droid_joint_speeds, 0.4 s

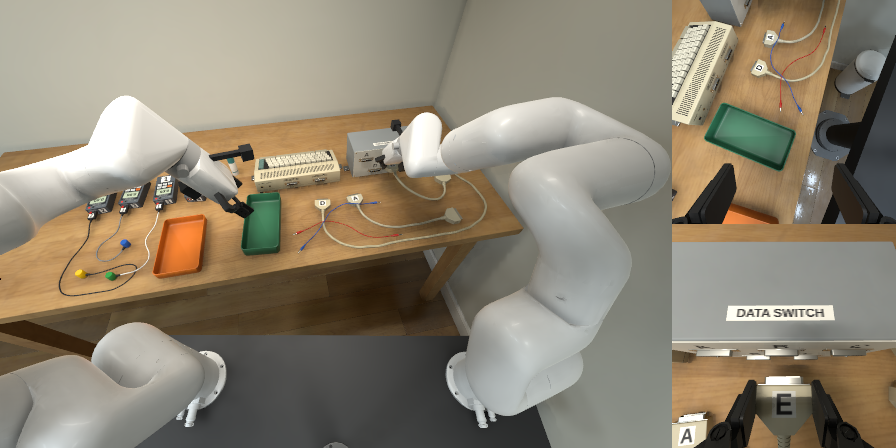R joints 21 22 -8 116 6 10 -2, 685 -189 105, 52 10 -85, 19 -98 0, 53. L joints 29 -38 -20 146 10 54 -57, 403 228 238, 19 -40 -90, -89 -46 2, 89. Camera -28 0 718, 59 0 -80, 0 -100 0

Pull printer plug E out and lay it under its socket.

[0.00, -0.02, 0.00, 0.04, 0.00, -0.02, 0.00, 0.55, 0.00, 0.00, 0.00, 0.00, 0.00, 0.00, 0.00, 0.00]
